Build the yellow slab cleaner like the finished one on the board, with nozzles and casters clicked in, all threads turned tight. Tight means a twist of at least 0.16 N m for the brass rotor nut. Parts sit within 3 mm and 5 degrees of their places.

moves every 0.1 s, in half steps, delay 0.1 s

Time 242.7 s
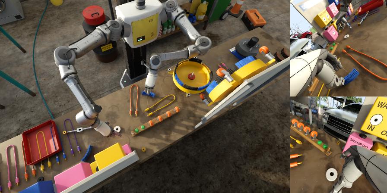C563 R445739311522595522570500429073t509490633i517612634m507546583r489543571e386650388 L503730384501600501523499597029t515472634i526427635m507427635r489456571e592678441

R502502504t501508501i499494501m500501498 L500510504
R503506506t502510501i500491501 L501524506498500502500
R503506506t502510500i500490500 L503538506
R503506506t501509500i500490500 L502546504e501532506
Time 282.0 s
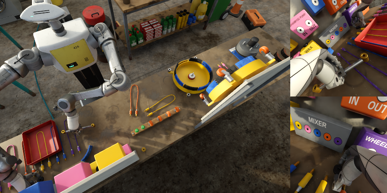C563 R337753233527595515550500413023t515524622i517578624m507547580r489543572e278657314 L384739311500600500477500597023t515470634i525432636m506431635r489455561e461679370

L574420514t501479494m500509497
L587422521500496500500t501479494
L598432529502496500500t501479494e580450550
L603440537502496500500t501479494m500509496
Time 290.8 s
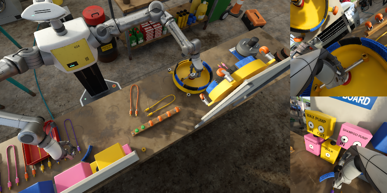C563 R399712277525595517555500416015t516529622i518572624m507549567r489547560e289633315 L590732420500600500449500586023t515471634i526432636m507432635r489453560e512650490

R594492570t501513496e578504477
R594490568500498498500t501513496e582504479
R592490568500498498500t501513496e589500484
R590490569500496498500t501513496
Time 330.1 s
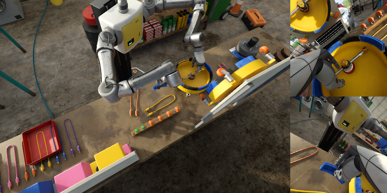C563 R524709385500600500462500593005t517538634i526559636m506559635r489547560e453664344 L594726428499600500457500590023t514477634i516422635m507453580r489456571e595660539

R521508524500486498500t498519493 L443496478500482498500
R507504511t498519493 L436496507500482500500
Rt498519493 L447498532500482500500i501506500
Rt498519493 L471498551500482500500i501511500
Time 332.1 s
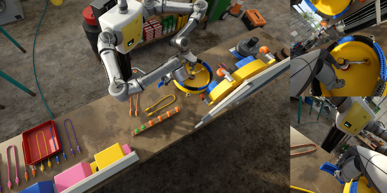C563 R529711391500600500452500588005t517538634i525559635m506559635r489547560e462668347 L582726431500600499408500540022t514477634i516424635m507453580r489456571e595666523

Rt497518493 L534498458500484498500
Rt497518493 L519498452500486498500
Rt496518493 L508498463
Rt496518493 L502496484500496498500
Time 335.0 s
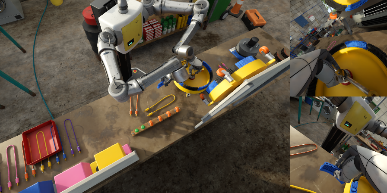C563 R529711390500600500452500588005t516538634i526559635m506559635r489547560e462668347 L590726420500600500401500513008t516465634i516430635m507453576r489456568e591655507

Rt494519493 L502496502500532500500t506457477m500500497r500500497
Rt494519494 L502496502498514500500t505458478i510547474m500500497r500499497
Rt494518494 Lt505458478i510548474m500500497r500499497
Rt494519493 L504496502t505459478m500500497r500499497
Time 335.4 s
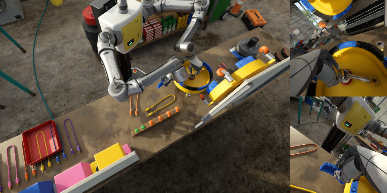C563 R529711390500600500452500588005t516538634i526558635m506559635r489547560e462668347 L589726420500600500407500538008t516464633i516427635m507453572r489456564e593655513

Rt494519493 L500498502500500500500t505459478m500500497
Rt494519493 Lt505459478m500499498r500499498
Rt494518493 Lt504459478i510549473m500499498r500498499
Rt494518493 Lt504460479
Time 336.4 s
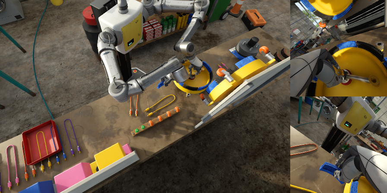C563 R529711390500600500452500588005t516538634i526558635m506559635r489547560e462668347 L589726420500600500407500537012t516466634i515425636m507452568r489454560e593655513

Rt494518494 Lt500501500i500498500
Rt494519493 Lt499506500i500494500m500501502r500501502
Rt494519493 Lt498513500i501491500m500501506r500501506
Rt494519493 Lt498515500m500502508r500501506
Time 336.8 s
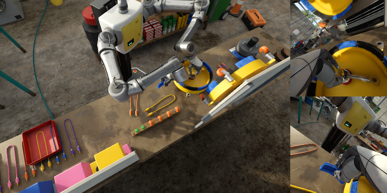C563 R529711390500600500452500588005t516538634i526558635m506559635r489547560e462668347 L589726420500600500407500538015t515469634i515422636m507452569r489454561e593655514

Rt494519493 Lt499509500i501497500m499501508r500501506
Rt494519493 Lt500502501i500501500r500501505
Rt494519493 Li500502500m500499503r500501504
Rt494519493 Li500502500m500499502
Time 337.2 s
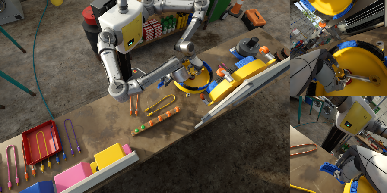C563 R529711390500600500452500588005t516538634i526558635m506559635r489547560e462668347 L589726420500600500407500538031t513481634i516416635m507454578r489456569e593655514

Rt494519493
Rt494519493 L500494500r500500501
Rt494519493 L502488500500502500500
Rt494519493 L502478502
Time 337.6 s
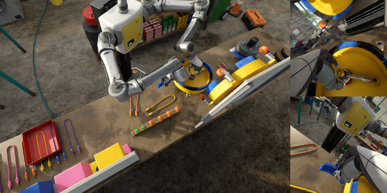C563 R529711390500600500452500588005t516538634i526558635m506559635r489547560e462668347 L589726420500600500407500538029t513480634i516418635m507453580r489457571e593655514

Rt494519493 L500470502
Rt494519493 L500460502
Rt494519493 L498450504
R506486513t494519493 L498444514500504500500
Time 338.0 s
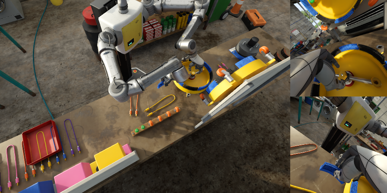C563 R529711390500600500452500588005t516538634i526558635m506559635r489547560e462668347 L590720420500600500408500539029t513480634i516418635m507453580r489457571e593652515

R515472527t494519493 L499444530500506500500e498464534
R534468551t494519493 L503448560500510500500e499464566
R548472573t494519493 L503450586500512500500e498468595
R560480590t494519493 L503460600500512502500e496478611
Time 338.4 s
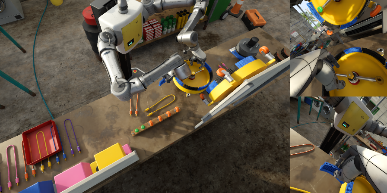C563 R533707395500600500452500588005t516538634i526558635m506559635r489547560e467666349 L590709426500600500410500543029t513480634i516418635m507453580r489457571e593644524

R567486599502500500500t494519493 L504466606500514502500e489484620
R570492603t494519493 L504474606500514502500e479484619
R567496601t494519493 L501478602500512500500
R567500601502498498500t494519493 L500482593502510500500
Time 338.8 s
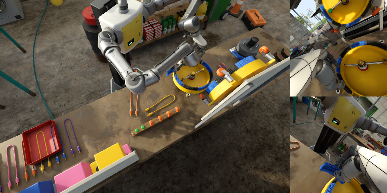C563 R547704416499600501452499588005t516538634i526558635m506559635r489547560e486665359 L592701448500600499414500551029t513480634i516418635m507453580r489457571e590640549

R569504601t494519493e585502579 L499488579502510502500
R565508595502500498500t494519493e575498578 L500500556500508502500
R560512588t494519493e565502577 L500512538500506500500
R550518573504500498500t494519493e556510568 L498512518
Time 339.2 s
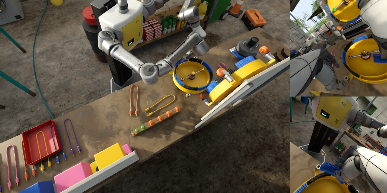C563 R562705437499600501451499587005t516538634i526558635m506559635r489547560e504664374 L592699465500600499418500558029t513480634i516418635m507453580r489457571e584638569

R541522558t494519493
R526522537t494519493
R513524523t494519493
R503516510t494519493 L496496500
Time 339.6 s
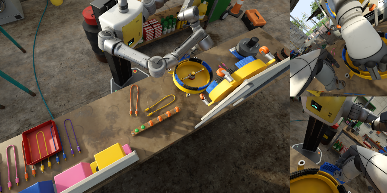C563 R572709450499600503451497587005t516538634i526558635m506559635r489547560e513666387 L592701468500600500419500559029t513480634i516418635m507453580r489457571e583639572

Rt494519493
Rt494519493
Rt494519493
Rt494519493
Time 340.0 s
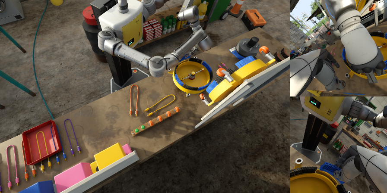C563 R573712452500600503451498587005t516538634i526558635m506559635r489547560e513668388 L592701468500600500419500559029t513480634i516418635m507453580r489457571e583639572

Rt494519493
Rt494519493 L496498498
R494498499t494519493 L496498496
Rt494519493
Rt494519493
Rt494519493
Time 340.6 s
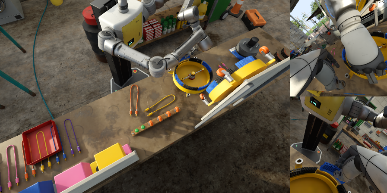C563 R573712451500600503451498587005t516538634i526558635m506559635r489547560e513668388 L592701467500600500419500559029t513480634i516418635m507453580r489457571e583639571

Rt494519493
R498500496506502501500t494519493 Lt500503500i500498500
R501506488525504505500t494519493 Lt500504500i500497500
R502514482539504508500t494519493 Li500497500
R502524482537502506500t494519493
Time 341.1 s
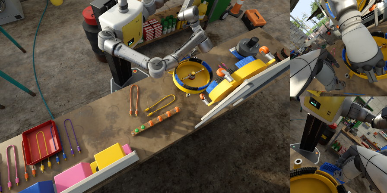C563 R573712451499599510452490587005t516538634i526558635m506559635r489547560e512671386 L592701468500600500419500559032t513482634i516416635m507453580r489457571e583639571

R501526488525500503500t494519493
R498524496t494519493
R496520500t494519493
R496514500500500500500t494519493
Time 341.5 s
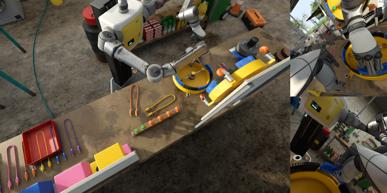C563 R574718449496596529453472584005t516538634i526558635m506559635r489547560e510681385 L592701467500600500419500559034t513484634i516414635m507453580r489457571e583639572

R496510498498498500500t494519493
R493504495494496497500t494519493e502492502
R492502497487496491500t494519493
R489502505479498488500t494519493 L496496500
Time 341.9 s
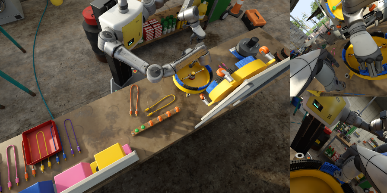C563 R573720449496596527452474584005t516538634i526558635m506559635r489547560e510681385 L592701467500600500419500559034t513484634i516414635m507453580r489457571e583639571

R489504513473500491500t494519493m500494497
R493506513473502495500t494519493
R497506510478502500500t494519493
R499506508487500506500t494519493
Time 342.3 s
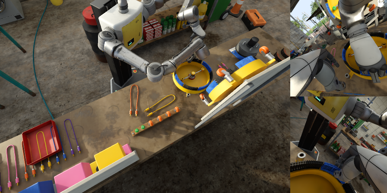C563 R572722450502599510451492587005t516538634i526559635m507559635r489547560e511677385 L592701468500600500419500559034t513484634i516414635m507453580r489457571e583639572

R500508504493500507500t494519493
R500510502496502504500t494519493
R498508502t494519493e503502508
R496504500500502498500t494519493e502496502
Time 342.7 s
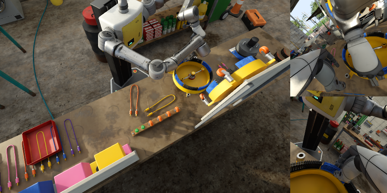C563 R573724451497600503451496587005t516538634i526558635m507559635r489547560e513676389 L592701467500600500419500559034t513484634i516414635m507453580r489457571e583639571

Rt494519493
Rt494519493
Rt494519493
R498498500502500500500t496511496i499494498m500496498
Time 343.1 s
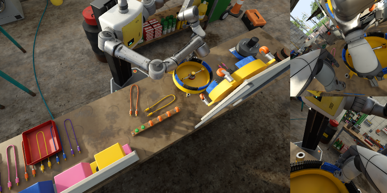C563 R573725451498600503452497588005t516538634i526558635m507559635r489547560e513675388 L592701467500600500419500559034t513484634i516414635m507453580r489457571e583639572

Rt499502500i500499500m500499500
Rt500499500i500501500m500501500
hold
Rt500500499i500501500m500501500
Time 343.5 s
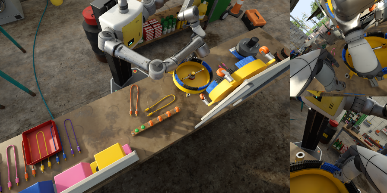C563 R573725451498600504452496588007t516536634i526559636m507560635r489547560e513675388 L592701467500600500419500559034t513484634i516414635m507453580r489457571e583639572

Rt500500499i500501500m500501500
Rt499496500i500504500m500504500
R496492500t499493500i500510500m500508500r500498504
R496482500t499495501m500508500r500499505
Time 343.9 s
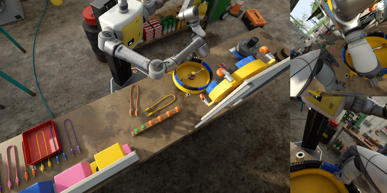C563 R573725451498600504452496588011t516535634i526561636m507562635r489547560e513675388 L592701467500600500419500559034t513484634i516414635m507453580r489457571e583639572

R496466500t500498500i499506500r500499506
R493456491t500501500r500499506 L497494494
R482456468r500499505 L498486480
R467464439r500499504 L501484458
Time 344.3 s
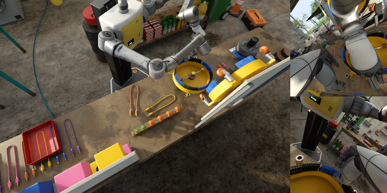C563 R573719451498600504452496588024t515530634i525570636m507570635r489545567e513672387 L592701467500600500419500559034t513484634i516414635m507453580r489457571e583639571

R454474411r500499502e455488435 L502492431
R446482393e446490429 L504500411
R444488390e438494428 L505506401
R444490390 L507510395e526512390
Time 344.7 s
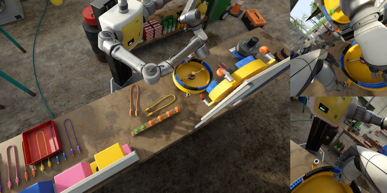C563 R564713434499600504452496588023t515531634i525570636m507570635r489544571e503669374 L593699454499600500419500559034t513484634i516414635m507453580r489457571e588639557

R444492392498498500500 L507512395e520512389
R444492390 L508508394
R442498390 L507512395
R442500390498500502500 L506514393
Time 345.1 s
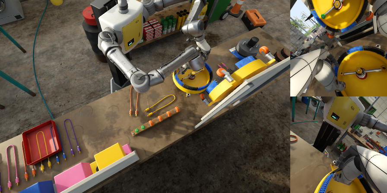C563 R553711410500600503452497587023t515531634i525570636m507570635r489543571e488668360 L595702431499600500419499558034t513484634i516414635m507453580r489457571e592641534

R444500390 L508518394
R444502390e438496467 L508520405e491524404
R444502390498498500500e440486470 L505522419e489522421
R444502390e443472474 L503524437e489524435
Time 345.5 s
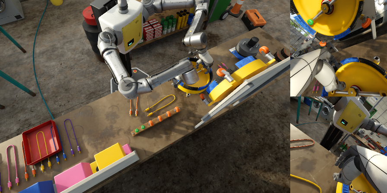C563 R540711387499600503452497588023t515531634i525570636m507570635r489543571e472668351 L597706409499600501419499558034t513484634i516414635m507453580r489457571e591645513

R444504392e451478479 L504530461
R446504393e456474485 L504526481
R446508393496500500500e462472488 L501514494
R446510393e465468494 L500504502
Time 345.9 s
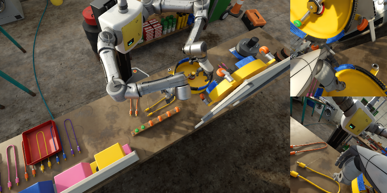C563 R528713363500600503451497587023t515531634i525570636m507570635r489543571e459663346 L597712398500600500419499558034t513484634i516414635m507453580r489457571e589649503

R446510393e473478497
R448510395e488486497
R451516403e498488500
R456518414e502490504
